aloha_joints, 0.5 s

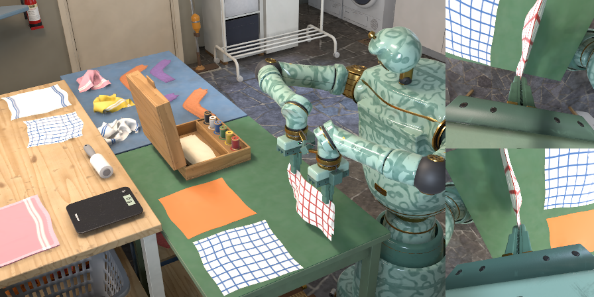R joints 115 26 -92 108 136 -108 26, 454 -69 980, 1 1 -100, 100 1 1, 2. L joints 117 32 -96 109 138 -107 21, 460 107 979, -2 0 -100, -100 -1 2, 2. Torso joints 241. Base. Camera 1269 1160 1966, -36 -77 -52, -89 45 -5
[2.047, 0.552, -1.668, 1.897, 2.413, -1.870, 0.366, 0.02, 2.011, 0.455, -1.612, 1.887, 2.373, -1.884, 0.449, 0.02, 0.241, 0.000, 0.000, 0.000]

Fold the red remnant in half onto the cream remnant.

[2.070, 0.481, -1.655, 1.654, 2.484, -1.959, 0.248, 0.03, 2.025, 0.400, -1.578, 1.652, 2.440, -1.987, 0.333, 0.03, 0.241, 0.000, 0.000, 0.000]
